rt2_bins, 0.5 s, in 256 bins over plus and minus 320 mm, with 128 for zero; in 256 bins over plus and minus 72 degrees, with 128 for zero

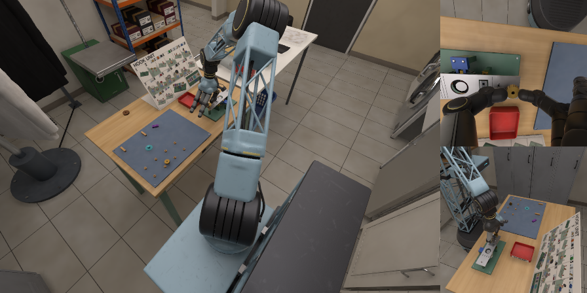R 566 -519 83, -1 11 -99, -1 99 11, 18, tips 0 -23 157, 30 118 163, 0 18 160, -30 117 164. Base. Camera -16 144 863, 36 -47 -81, -80 -60 0

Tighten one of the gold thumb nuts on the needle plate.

0 129 128 128 128 128 37 250 128 128 128 128 124 131 128 128 128 128 127 129 128 128 128
